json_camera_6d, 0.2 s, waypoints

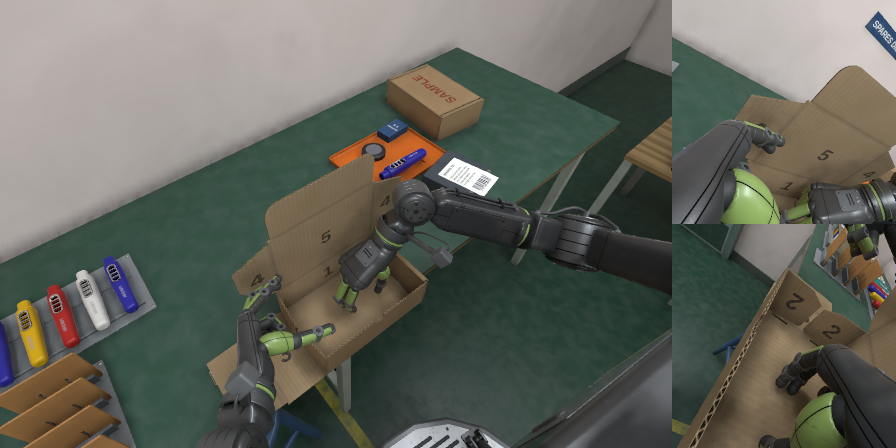R 56 143 758, 3 64 77, -85 43 -32, 50, tips 15 14 124, 23 79 126, 6 79 125, -10 40 66, -21 40 59. L -55 124 585, 67 -35 66, 73 49 -49, 96, tips 15 12 123, 23 -105 124, 6 -106 125, -10 -40 66, -21 -39 59. Base. Camera 1445, -3 -64 -77
{"right": {"position": [0.056, 0.143, 0.758], "rotation": [0.532, 0.639, -0.556, -0.846, 0.428, -0.318], "gripper": 0.050, "thumb": [0.015, 0.014, 0.124], "index": [0.023, 0.079, 0.126], "middle": [0.006, 0.079, 0.125], "ring": [-0.010, 0.040, 0.066], "little": [-0.021, 0.040, 0.059]}, "left": {"position": [-0.055, 0.124, 0.585], "rotation": [0.151, -0.803, -0.577, 0.727, 0.486, -0.486], "gripper": 0.096, "thumb": [0.015, 0.012, 0.123], "index": [0.023, -0.105, 0.124], "middle": [0.006, -0.106, 0.125], "ring": [-0.010, -0.040, 0.066], "little": [-0.021, -0.039, 0.059]}, "base": [0.000, 0.000, 0.000]}

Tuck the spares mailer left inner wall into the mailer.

{"right": {"position": [0.057, 0.148, 0.764], "rotation": [0.532, 0.641, -0.554, -0.846, 0.427, -0.318], "gripper": 0.050, "thumb": [0.015, 0.014, 0.124], "index": [0.024, 0.080, 0.125], "middle": [0.006, 0.079, 0.125], "ring": [-0.010, 0.040, 0.067], "little": [-0.021, 0.039, 0.059]}, "left": {"position": [-0.050, 0.109, 0.597], "rotation": [0.154, -0.801, -0.578, 0.719, 0.492, -0.490], "gripper": 0.096, "thumb": [0.015, 0.013, 0.123], "index": [0.023, -0.106, 0.125], "middle": [0.006, -0.106, 0.125], "ring": [-0.010, -0.040, 0.066], "little": [-0.022, -0.038, 0.058]}, "base": [0.000, 0.000, 0.000]}
